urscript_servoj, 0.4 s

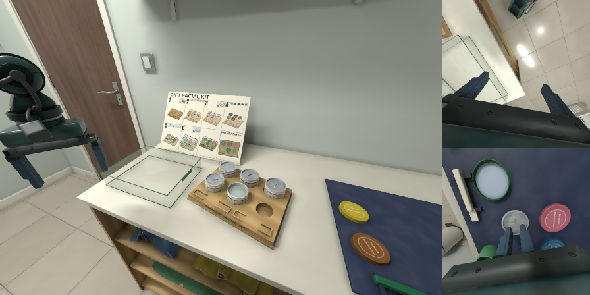R joints 91 112 -84 99 -89 97 -87, 237 -610 54, 1 0 -100, 96 -27 1, 16. L joints 143 65 -125 105 -67 98 -115, 399 350 174, 0 0 -100, -50 87 0, 110. Torso joints 249. Base. Camera 120 1 403, 87 1 -49, 1 -100 0
servoj([1.5947, 1.9618, -1.4672, 1.7341, -1.5592, 1.6893, -1.5240]) # right
rq_move(218) # right
servoj([2.4879, 1.1412, -2.1856, 1.8371, -1.1750, 1.7190, -2.0083]) # left
rq_move(0) # left
set_torso([0.249])
set_base([0.000, 0.000, 0.0000])

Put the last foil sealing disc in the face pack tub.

servoj([1.5731, 1.9764, -1.5280, 1.7583, -1.5642, 1.6081, -1.4128]) # right
